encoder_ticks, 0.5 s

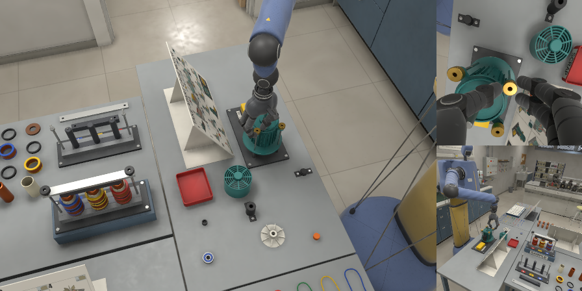R joints 86 51 -104 111 -75 -9 138, 674 -299 197, 1 0 -100, 98 20 1, 21, tips 0 -23 177, 15 21 178, -15 21 178. Torso joints 899. Base. Camera 1033 484 1357, -15 -54 -83, -96 27 0
3031,2625,864,3315,1197,1946,3622,21,0,-23,177,15,21,178,-15,21,178,899,0,0,2048

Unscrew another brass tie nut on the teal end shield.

3022,2624,880,3318,1183,1937,3891,21,0,-23,177,15,21,178,-15,21,178,896,0,0,2048
